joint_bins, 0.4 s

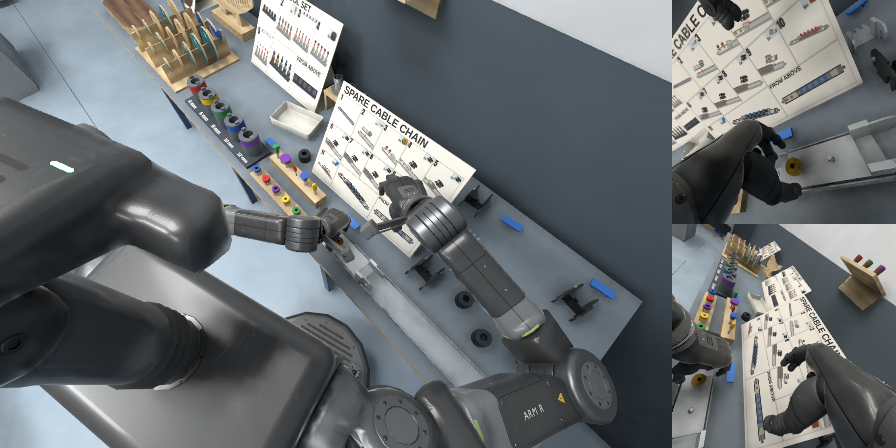R joints 52 45 -55 129 47 -70 32, 410 -80 208, 14 11 -98, 76 63 17, 76, tips 15 1 124, 24 92 126, 7 92 125, -10 41 66, -22 39 60. L joints 33 24 -70 121 5 -94 69, 353 31 47, 0 0 -100, -100 7 0, 37, tips 14 -12 125, 16 -84 127, 6 -45 89, -10 -40 66, -21 -39 59. Torso joints 396. Base. Camera 48 -164 817, 39 25 -88, 49 -87 -3

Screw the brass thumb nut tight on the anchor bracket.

128 128 128 128 128 128 128 203 128 128 128 128 128 128 128 128 128 128 128 128 128 128 128 128 128 128 128 128 128 128 255 129 138 126 133 118 127 129 89 143 128 128 128 128 128 128 128 128 128 128
